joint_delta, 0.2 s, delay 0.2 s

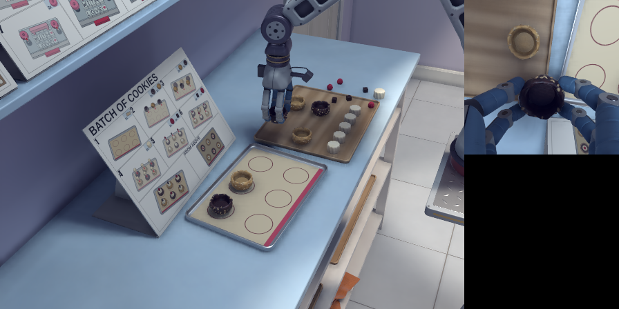R joints -14 26 104 0 50 -84, 814 127 966, 0 0 -100, -13 99 0, 38, tips 19 -27 146, 18 28 146, -18 27 146, -18 -27 146. Torso joints 385. Camera 328 1240 1743, 39 -69 -60, -88 -46 -5

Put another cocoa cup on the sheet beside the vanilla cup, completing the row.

R413536451499514608485t500507498i500487497m500489497r500512497
